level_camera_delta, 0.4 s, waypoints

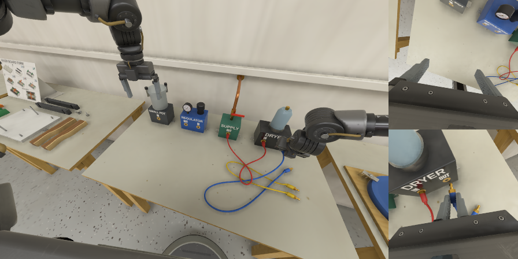R 433 505 380, 28 83 48, 87 -1 -49, 14. L -201 262 470, 0 100 0, 99 0 -11, 110. Base. Camera 1432, 0 70 72, 100 0 0

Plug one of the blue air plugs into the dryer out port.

R503521505501478500486 L499500500 B500500500
